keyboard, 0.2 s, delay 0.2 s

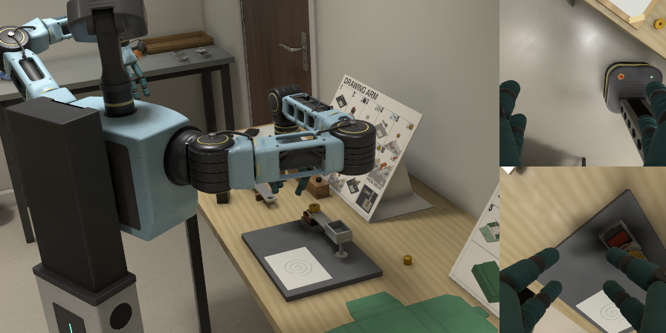R 43 710 1472, -2 100 -7, 94 -1 -34, 42, tips 19 -29 131, 19 29 131, -19 29 131, -19 -29 131. L -400 540 1832, 0 100 0, 77 0 -64, 112, tips 19 66 131, 19 -66 131, -19 -66 131, -19 66 131. Base. Camera 830, -3 40 91, 100 8 0

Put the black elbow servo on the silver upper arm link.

R> a36 f6 w38 q4
